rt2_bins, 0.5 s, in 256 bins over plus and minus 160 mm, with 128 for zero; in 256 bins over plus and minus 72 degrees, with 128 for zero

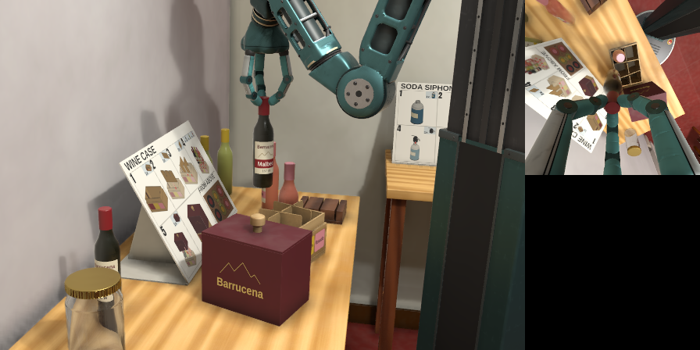R 247 -289 344, -1 0 -100, 20 98 -1, 17, tips 0 -17 151, 15 8 151, -14 8 152. Base. Camera 760 811 537, -41 -87 -28, -91 42 2

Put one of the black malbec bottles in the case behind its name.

0 139 157 122 128 127 164 251 128 128 128 128 128 128 128 128 128 128 128 128
